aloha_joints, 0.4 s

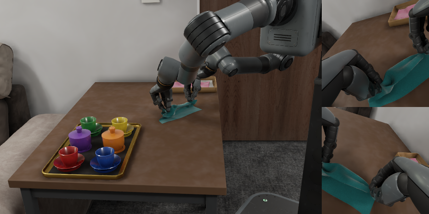R joints 17 7 -69 103 -16 -89 88, 409 118 45, 0 19 -98, 98 -18 -4, 0, tips 18 46 121, 24 55 124, 6 52 123, -14 43 57. L joints 11 87 -55 126 32 -26 56, 440 252 45, -9 -15 -98, -95 32 4, 0, tips 15 -38 123, 24 -51 125, 6 -54 122, -14 -43 56. Torso joints 659. Base. Camera -338 1290 584, 57 -73 -38, -80 -60 -4
[0.196, 1.516, -0.955, 2.206, 0.567, -0.448, 0.972, 0.00, 0.015, -0.038, 0.123, 0.024, -0.051, 0.125, 0.006, -0.054, 0.122, -0.014, -0.043, 0.056, 0.302, 0.126, -1.207, 1.790, -0.277, -1.550, 1.538, 0.00, 0.018, 0.046, 0.121, 0.024, 0.055, 0.124, 0.006, 0.052, 0.123, -0.014, 0.043, 0.057, 0.659, 0.000, 0.000, 0.000]

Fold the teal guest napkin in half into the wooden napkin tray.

[0.130, 1.504, -0.948, 2.203, 0.481, -0.456, 1.000, 0.00, 0.020, -0.062, 0.113, 0.023, -0.035, 0.118, 0.006, -0.048, 0.119, -0.013, -0.042, 0.056, 0.291, 0.119, -1.249, 1.761, -0.277, -1.556, 1.571, 0.00, 0.020, 0.060, 0.114, 0.023, 0.044, 0.120, 0.006, 0.044, 0.119, -0.013, 0.043, 0.057, 0.659, 0.000, 0.000, 0.000]
